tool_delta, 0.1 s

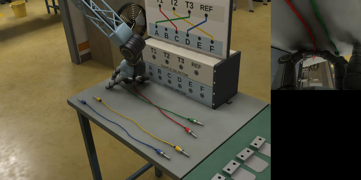R -84 728 1267, -9 87 49, -100 -9 -2, 0, tips 0 -15 158, 30 120 161, 0 5 161, -30 96 176. Camera 735, -5 52 85, 99 10 0

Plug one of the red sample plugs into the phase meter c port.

R501499502502499499500t500505497i500492506m500491494r500499500
